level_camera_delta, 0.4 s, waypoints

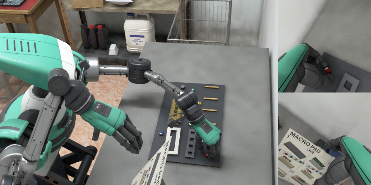R -126 690 630, 0 100 0, 97 0 -24, 96, tips 15 -12 123, 21 106 124, 4 106 125, -13 107 122, -28 104 102. L 143 1053 863, 0 100 0, -70 0 72, 10, tips 15 -29 124, 15 -64 125, 6 -44 74, -10 -40 66, -21 -39 59. Base. Camera 1077, -6 65 76, 100 10 0

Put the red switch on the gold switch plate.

R500500500 L500500500500500500491t500494500i500504500m500500500r500500500l501500500
